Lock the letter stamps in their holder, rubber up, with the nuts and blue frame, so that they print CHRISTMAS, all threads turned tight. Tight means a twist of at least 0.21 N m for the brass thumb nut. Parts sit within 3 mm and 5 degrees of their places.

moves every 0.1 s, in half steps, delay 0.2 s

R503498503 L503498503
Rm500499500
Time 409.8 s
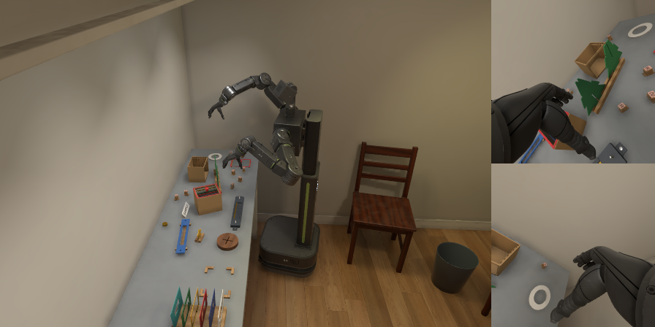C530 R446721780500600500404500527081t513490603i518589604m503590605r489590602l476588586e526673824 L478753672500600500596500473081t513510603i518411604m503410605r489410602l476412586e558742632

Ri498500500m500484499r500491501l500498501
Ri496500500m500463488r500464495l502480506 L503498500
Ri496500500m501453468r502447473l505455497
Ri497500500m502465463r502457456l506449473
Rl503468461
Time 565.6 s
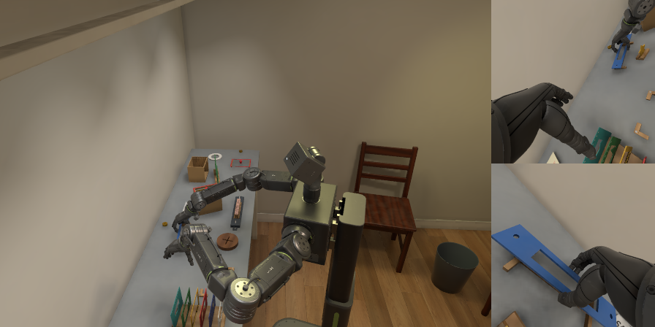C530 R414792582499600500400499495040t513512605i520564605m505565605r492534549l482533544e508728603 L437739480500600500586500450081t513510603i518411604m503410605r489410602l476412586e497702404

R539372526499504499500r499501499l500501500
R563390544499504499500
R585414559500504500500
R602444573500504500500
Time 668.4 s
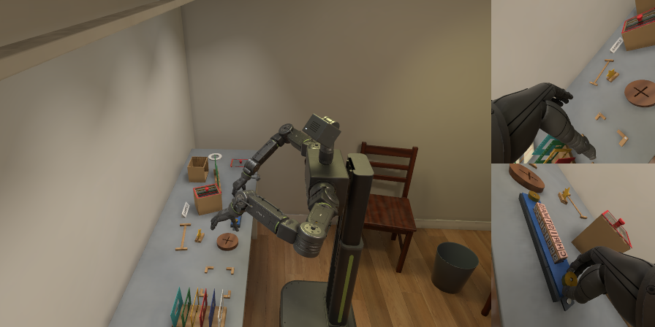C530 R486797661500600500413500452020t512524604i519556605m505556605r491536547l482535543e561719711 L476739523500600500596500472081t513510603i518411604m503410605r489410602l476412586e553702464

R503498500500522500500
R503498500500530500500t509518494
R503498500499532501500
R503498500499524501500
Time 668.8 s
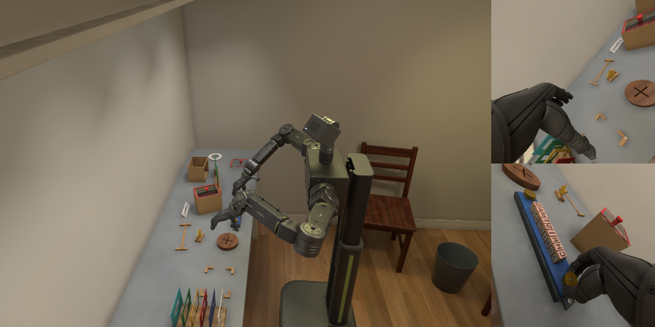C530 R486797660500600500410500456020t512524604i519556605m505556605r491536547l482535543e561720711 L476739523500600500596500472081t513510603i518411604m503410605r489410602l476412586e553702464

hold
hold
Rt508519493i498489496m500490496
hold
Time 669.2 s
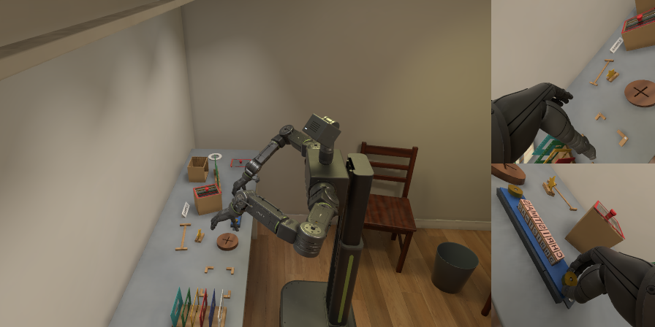C530 R486797661500600499405500469020t513524604i519556605m505556605r491536547l482535543e562722711 L476739523500600500596500472081t513510603i518411604m503410605r489410602l476412586e553702464

hold
R501498499501512501500t508521492i499488496
R501498499501522501500
R501498499500530500500t508522492i498487496m499489496
R501498499500532500500
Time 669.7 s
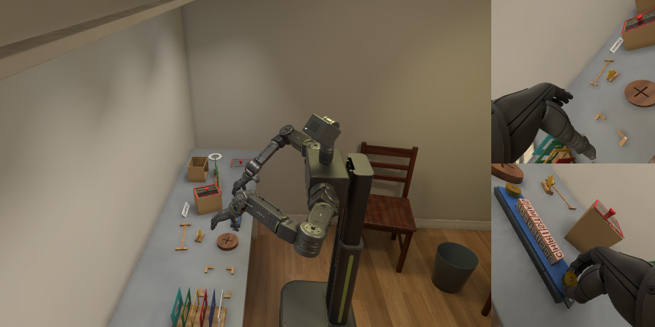C530 R486798661500600500404500472020t513524604i520556605m505556605r491536547l482535543e562722711 L476739523500600500596500472081t513510603i518411604m503410605r489410602l476412586e553702464

R501498499500524500500
hold
hold
Rt509521493i498488497m500490496
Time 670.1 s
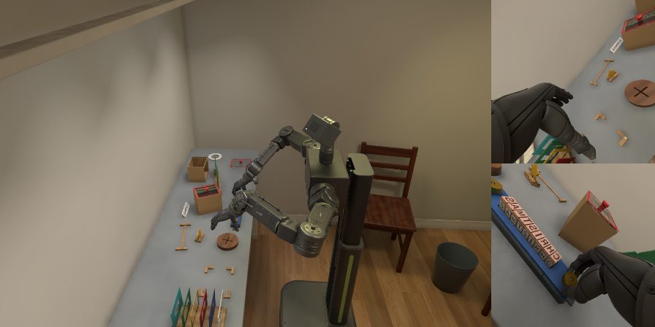C530 R486798660500600500401500486019t512524604i519556605m505555605r491536547l482535543e561723710 L476739523500600500596500472081t513510603i518411604m503410605r489410602l476412586e553702464

Rt509520493i498489497
hold
Rt509519493m500491496
Rt509519494i499490497
R503498497t509518494m500491497
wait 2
R503498497500512500500
R503498497500522500500
R503498497500530500500
R503498497500532500500
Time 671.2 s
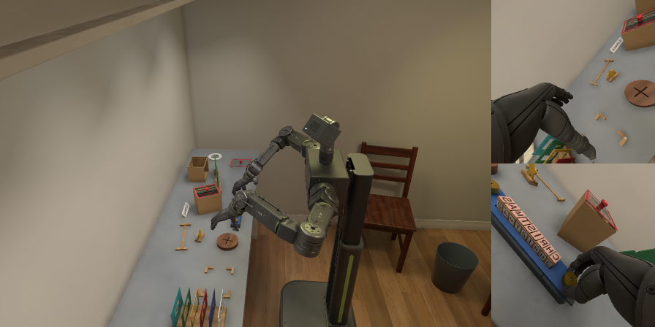C530 R486797660500600500401500489020t512523604i520556605m505556605r491536547l482535543e561724710 L476739523500600500596500472081t513510603i518411604m503410605r489410602l476412586e553702464

R503498500500524500500t504516495
hold
Rt500515495m499489495
hold
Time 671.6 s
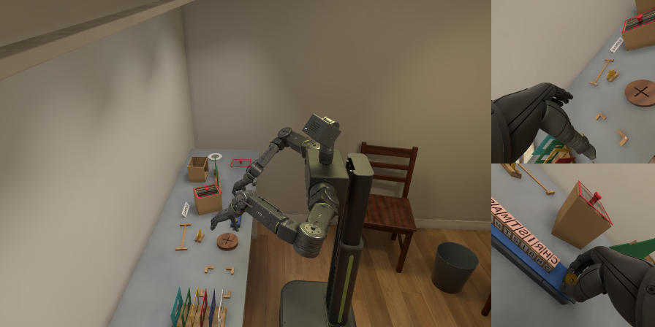C530 R486797660500600500400500505018t518525604i520555605m505556605r491536547l482535543e559725709 L476739523500600500596500472081t513510603i518411604m503410605r489410602l476412586e553702464

hold
R503498503500490500500t501508498i499496499m500494498
R503498503500480500500t501500500i501500500m501500500
R503498503500480500500t501499500i500501500m501501500
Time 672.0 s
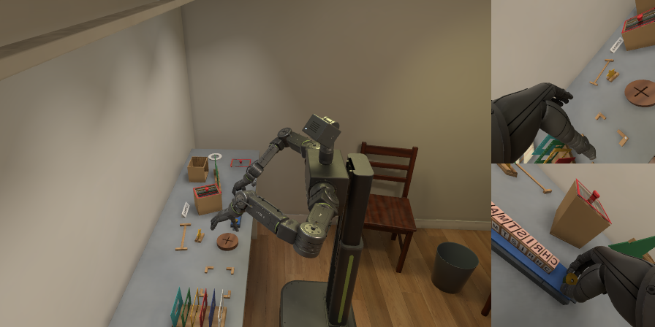C530 R486797660500600500400500507018t516525604i520554605m505556605r491536547l482535543e559725709 L476739523500600500596500472081t513510603i518411604m503410605r489410602l476412586e553702464

R503498503500490500500t500498500i500501500m500501500
R501500501500520500500t499498500i499502500m500502500e486496495
R501500501500548500500t499497500i500502500m500502500
R501498499501546501500t500497500i500503500m500503500
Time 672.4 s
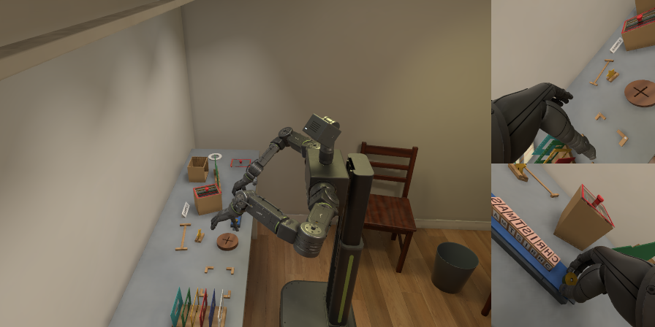C530 R486797660500600500400500497022t518523604i520557605m505558606r491536547l482535543e560725710 L476739523500600500596500472081t513510603i518411604m503410605r489410602l476412586e553702464

hold
Ri500501500m500501500
Rt498498500r500500503l500499501
Rt497498500r500499503l500498504
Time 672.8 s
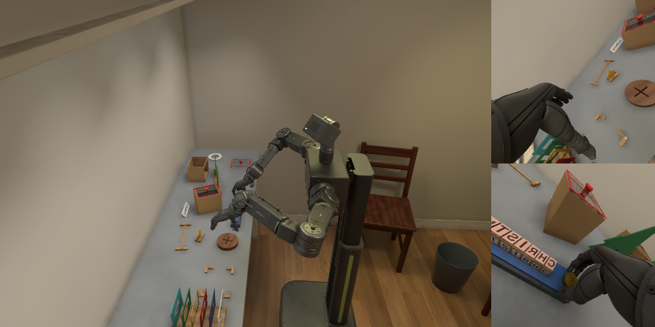C530 R486797660500600500402500520028t517520604i520560605m505561606r491536547l482535543e557725708 L476739523500600500596500472081t513510603i518411604m503410605r489410602l476412586e553702464

Rt496498500r500498506l500499503
R503500500500502500500t497504500i500495500m500494499r500498506l501499506
R503500500500504500500
R501500499500506500500i500495500m500495500
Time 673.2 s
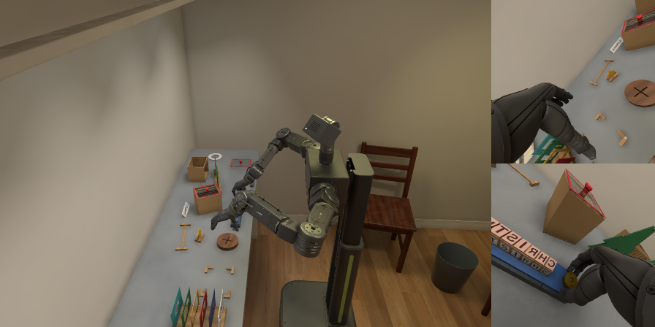C530 R486797660500600500402500520030t514518604i520560605m505561606r491534552l482533546e556725708 L476739523500600500596500472081t513510603i518411604m503410605r489410602l476412586e553702464

R503500500500506500500t500504500i499500500m500501500
R503500500500506500500t500504499i499497499m500497499
R503500500500506500500t502516495i499491497m500491496r500500498l500500499
R501500501500510500500t503526490i498484495m499485494l500500498
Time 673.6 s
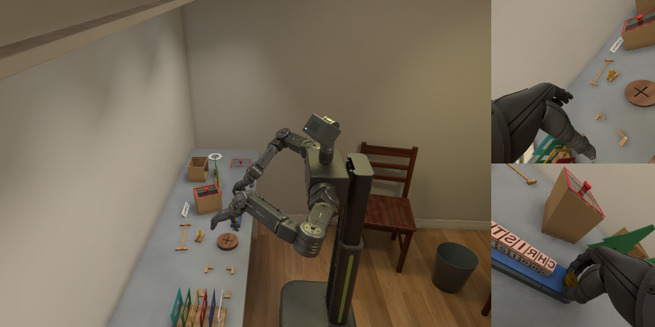C530 R486797660500600500403500523023t513522604i520557606m505559606r491534555l482533550e556725708 L476739523500600500596500472081t513510603i518411604m503410605r489410602l476412586e553702464

R501498501500514500500t503528488i498484494m499484493r500500497l501500498
R503498500500520500500m499484494l501500498
R503498500500530500500i498486495r500500498l501500498
R503498500500536500500t505526489i497487496m500485494r500500498l500500498
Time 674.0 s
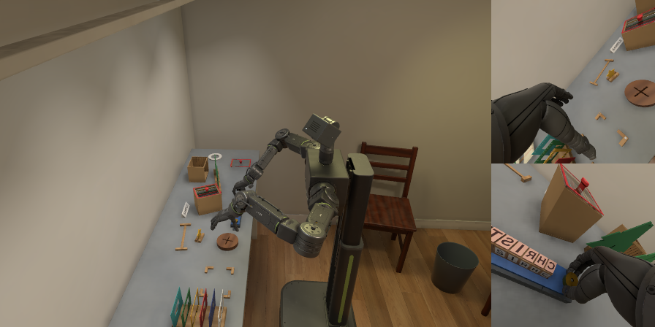C530 R486798660500600500404500529019t512524604i521554605m505557605r492534553l482533548e555726707 L476739523500600500596500472081t513510603i518411604m503410605r489410602l476412586e553702464

R501498501500540500500t505524491i497488497r500500498l500500498
R501498501500540500500t506521492i497489497m500487495r500500498l500500498
R503498503500542500500t507519493i498490497m500489496r500500498e470502482
R504498501500534500500t508517494i498491497m499490496r500501498l500501498
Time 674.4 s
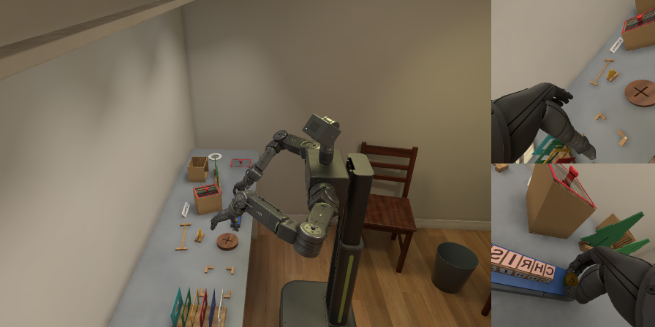C530 R486797660500600500412500547019t509525604i521554605m505558605r492533550l482533545e552728705 L476739523500600500596500472081t513510603i518411604m503410605r489410602l476412586e553702464

R503498503500522500500t509514496i497492498m499490497
Rt510513497i497493498r500501499
Rr500501499l500501499
Rt510513497i498493498m500491497
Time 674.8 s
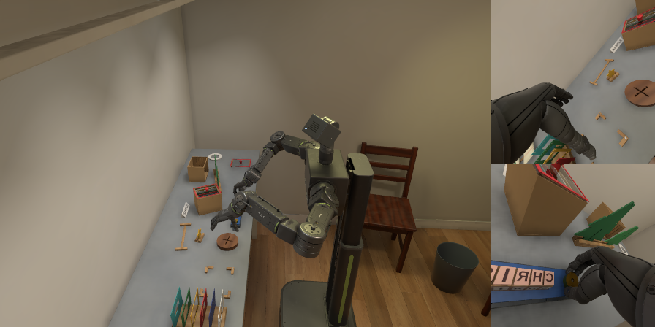C530 R486797660500600500421500562019t508524604i521554605m505558605r492534548l482534543e548728703 L476739523500600500596500472081t513510603i518411604m503410605r489410602l476412586e553702464

Rt510513497m500493498r500501499
R504500498500502500500t510512497l500501500e493496496
R503500497500514500500m500495498r500501499e473476485
R503500497500526500500e454448476
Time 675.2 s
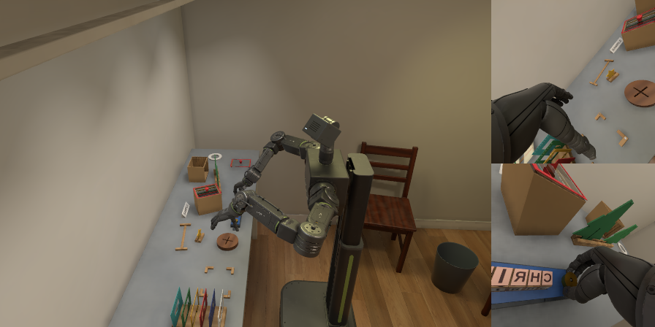C530 R486797660500600500422500562020t511524604i521556606m505556605r492535547l482535543e548728703 L476739523500600500596500472081t513510603i518411604m503410605r489410602l476412586e553702464

R503500497500536500500e438436460
R501498499500540500500t509513496i497491497m500493497e438434458
R501498501500530500500t509514496i497490497m500492497
Rt502513496i498490497m500490497
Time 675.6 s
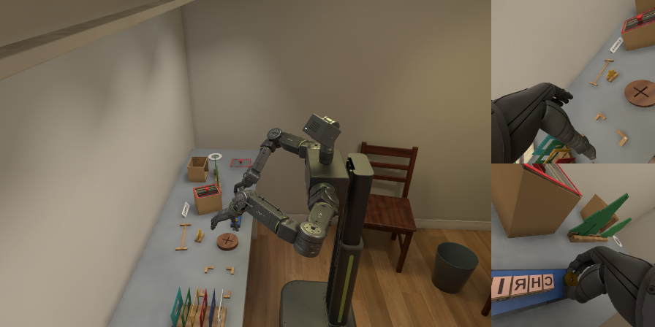C530 R486797660500600500431500573020t513524604i521556606m505558605r492536547l482535543e542722700 L476739523500600500596500472081t513510603i518411604m503410605r489410602l476412586e553702464

Rt500516495i498489497m500488496
Rt500517494
hold
Rt499515494i498490497m499489496
